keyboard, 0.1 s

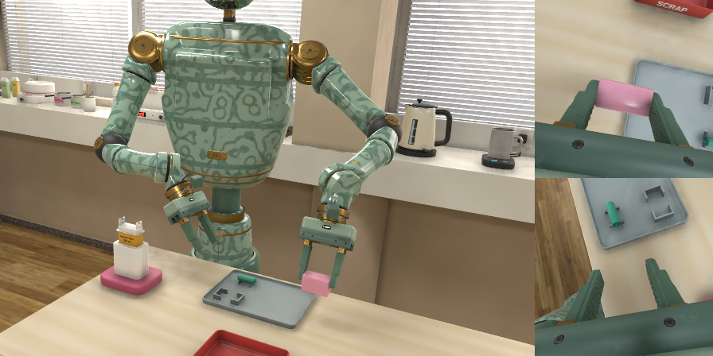R -125 483 1061, 52 78 -35, -51 -4 -86, 51. L 132 473 885, -20 87 -46, -91 0 41, 57. Base. Camera 563, 2 28 96, 100 -6 0

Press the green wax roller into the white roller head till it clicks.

R> d18 f3 s9 i2 q1 j2 x5 L> x10
